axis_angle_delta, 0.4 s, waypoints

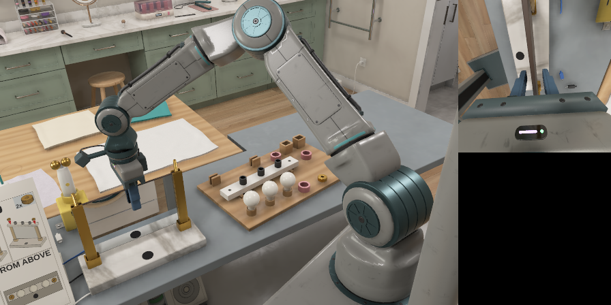R 580 185 166, 0 0 -100, 97 -26 0, 30. Camera -158 560 759, 62 -59 -51, -71 -70 -5

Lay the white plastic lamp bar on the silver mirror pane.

position: 0.0 0.0 0.6; rotation: -0.96 -0.14 -0.24 0.1
